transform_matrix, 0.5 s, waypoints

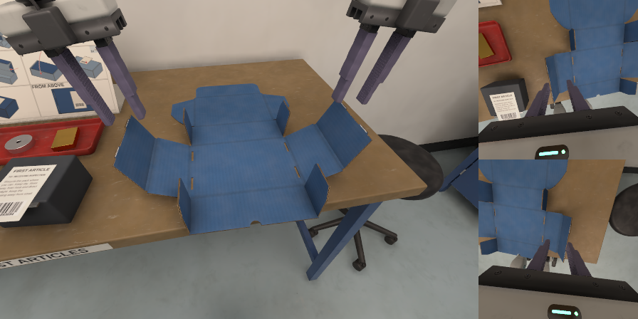R 500 -260 162, -1 14 -99, 3 -99 -14, 44. L 485 156 161, 0 -14 -99, 3 -99 14, 45. Base. Head -6 46. Camera 150 -8 374, 69 -7 -72, -10 -99 0
right matrix: 0.999 0.033 -0.007 0.500 0.034 -0.990 0.136 -0.260 -0.003 -0.136 -0.991 0.162; gripper: 0.044
left matrix: 0.999 0.033 0.004 0.485 0.033 -0.989 -0.141 0.156 0.000 0.141 -0.990 0.161; gripper: 0.045
base: 0.000 0.000 0.000
head: -0.105 0.803

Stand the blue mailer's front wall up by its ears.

right matrix: 0.970 -0.236 0.053 0.493 -0.242 -0.958 0.152 -0.245 0.014 -0.161 -0.987 0.160; gripper: 0.065
left matrix: 0.972 0.028 0.235 0.436 0.037 -0.999 -0.037 0.114 0.233 0.045 -0.971 0.153; gripper: 0.035
head: -0.108 0.802
